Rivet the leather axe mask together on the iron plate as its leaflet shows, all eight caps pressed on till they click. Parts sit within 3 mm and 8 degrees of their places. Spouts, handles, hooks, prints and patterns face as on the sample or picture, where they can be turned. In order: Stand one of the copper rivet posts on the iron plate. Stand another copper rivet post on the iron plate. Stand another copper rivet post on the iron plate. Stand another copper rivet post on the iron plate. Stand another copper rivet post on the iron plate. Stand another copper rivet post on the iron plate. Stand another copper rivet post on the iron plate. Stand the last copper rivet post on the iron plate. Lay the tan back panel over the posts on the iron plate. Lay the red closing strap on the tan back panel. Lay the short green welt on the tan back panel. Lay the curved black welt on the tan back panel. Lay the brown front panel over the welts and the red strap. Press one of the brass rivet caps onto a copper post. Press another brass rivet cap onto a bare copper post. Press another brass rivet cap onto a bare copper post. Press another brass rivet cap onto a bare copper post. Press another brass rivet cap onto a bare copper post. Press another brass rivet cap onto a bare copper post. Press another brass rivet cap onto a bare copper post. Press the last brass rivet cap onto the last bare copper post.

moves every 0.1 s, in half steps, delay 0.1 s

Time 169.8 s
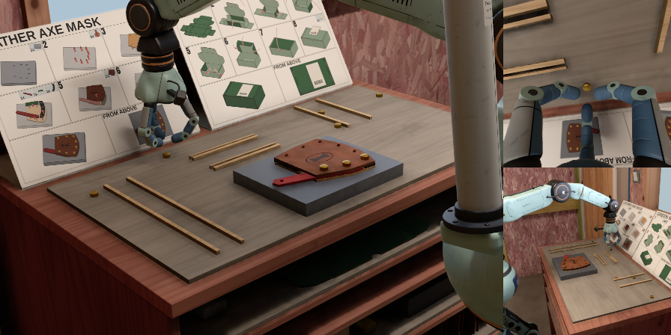C524 R452650623500600500400500502023t500480633i517510632m483510632e518557575

R500528500
R500524500
R500518500
R500512500
R500506500
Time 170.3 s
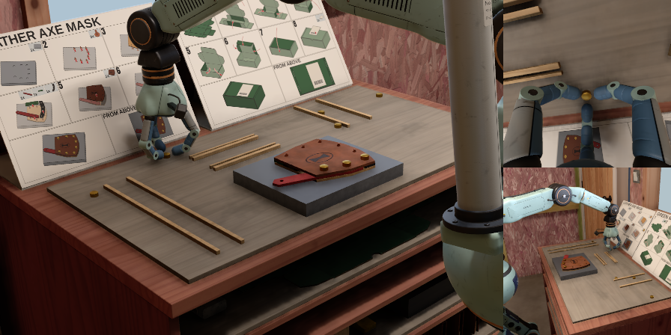C524 R452657623500600500400500502023t500480633i517510632m483510632e517562576

hold
Rt500505500i496498500m504498500
hold
Rt500505500i496498500m504498500
Rt500504500i496497500m504497500
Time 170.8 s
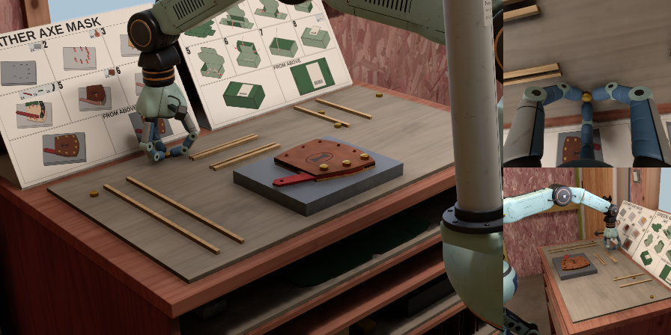C524 R452657623500600500400500502016t500484633i514508633m486508633e517562576

Rt500504500i496497500m504497500
Rt500504500i496497500m504497500
Rt500501499i499499499m502499499
Rt500502497i496498496m504498496
Rt500503497i495498496m505498496
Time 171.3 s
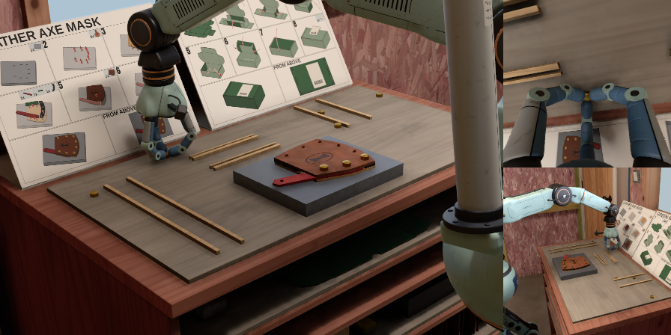C524 R452657623500600500400500502010t500487633i512506633m488506633e517562576

Rm504498497
hold
hold
R503498501i496498497
R504492500
R514484496
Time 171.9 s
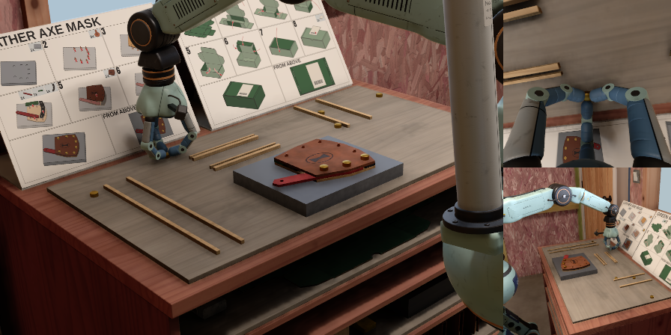C524 R452657623500600500400500502009t500488632i511506632m489506632e517562576

R525476492500502500500
R544472486500504500500
R563472480500506500500
R581474477500508500500
R593474474499508498500
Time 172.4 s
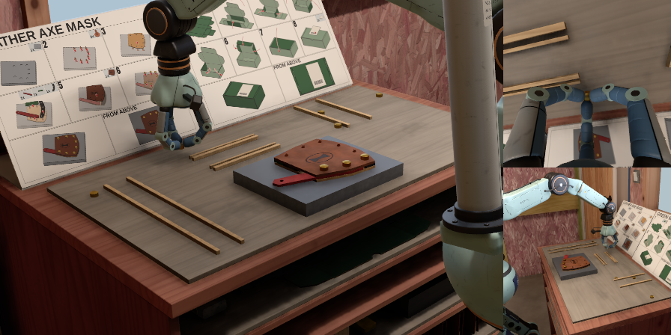C524 R461651620500600501400500505009t500488632i511506632m489506632e522545575

R601476471499508498500
R600480469499508498500
R602482470499510498500
R602486470499510498500
R601488471499508498500
